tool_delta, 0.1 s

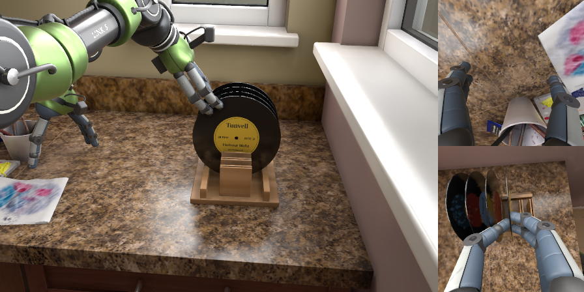R -7 281 779, 57 82 -3, -5 -1 -100, 0, tips 0 -7 144, 12 5 146, -12 5 146. L -333 420 851, 0 100 0, -61 0 -79, 126, tips 0 75 145, 12 -74 147, -12 -74 147. Camera 454, 1 43 90, 100 -2 0

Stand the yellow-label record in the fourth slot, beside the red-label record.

R499500502501500500501t500522487i500482490m500482490 L500500500500500500500
